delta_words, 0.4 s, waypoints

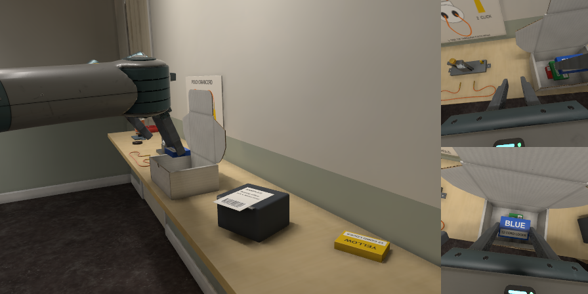R -146 213 991, 33 93 16, 44 0 -90, 82. L -264 194 1139, 53 81 26, 45 -1 -89, 35. Base. Camera 336, -1 21 98, 100 4 0

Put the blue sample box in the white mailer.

R right 10 down 45 away 5 ccw 1 close 7 L right 0 tipaway 1 B500500500
